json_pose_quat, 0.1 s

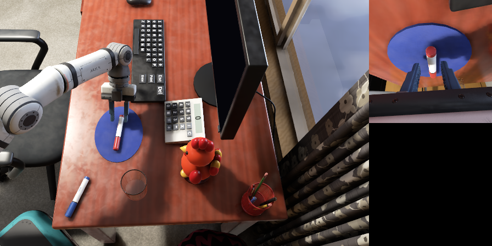R 690 -9 777, -49 -40 -77, 63 -78 0, 36. Camera 422 -492 1752, 38 27 -89, 67 -74 6
{"arm": {"position": [0.690, -0.009, 0.777], "rotation": [0.113, 0.887, 0.316, -0.317], "gripper": 0.036}}

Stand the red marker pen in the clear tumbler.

{"arm": {"position": [0.673, -0.024, 0.779], "rotation": [0.134, 0.864, 0.307, -0.376]}}
